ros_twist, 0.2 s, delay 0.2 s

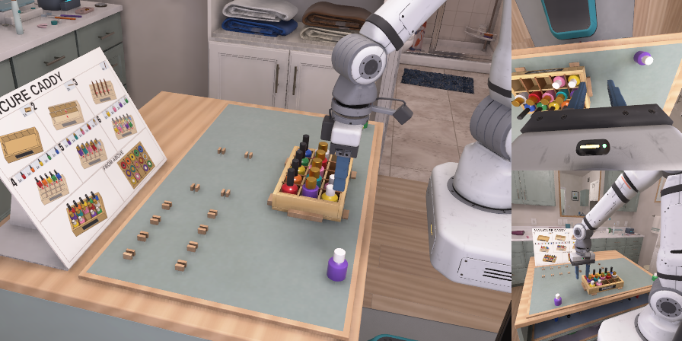R 366 208 134, 0 -1 -100, 1 100 -1, 40. Base. Camera 336 1026 601, 20 -84 -50, -97 -25 4

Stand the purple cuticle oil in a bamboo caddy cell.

twist: {linear: {x: -0.035, y: 0.217, z: -0.066}, angular: {x: 0.00, y: 0.00, z: 0.00}}
gripper: {position: 0.040}
cmd_vel: {linear: {x: 0.000, y: 0.000}, angular: {z: 0.00}}
